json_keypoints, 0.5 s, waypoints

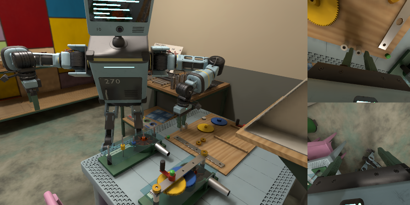R 394 -388 932, 1 0 -100, -81 -58 -1, 110. L 347 347 770, -1 0 -100, 67 -74 -1, 33. Base. Camera 1263 96 1308, -91 9 -40, 9 100 2
{"right": {"points": [392.5, -388.3, 1051.5, 446.4, -350.7, 931.9, 340.6, -426.3, 931.1]}, "left": {"points": [347.5, 346.4, 889.7, 364.5, 327.0, 769.6, 329.0, 366.0, 769.9]}, "base": [0.0, 0.0, 0.000]}

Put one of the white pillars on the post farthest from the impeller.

{"right": {"points": [392.4, -388.3, 1051.5, 446.3, -350.7, 931.9, 340.6, -426.3, 931.1]}, "left": {"points": [347.5, 346.3, 871.4, 364.6, 326.9, 751.3, 329.1, 365.9, 751.5]}, "base": [-0.1, 0.1, 0.000]}
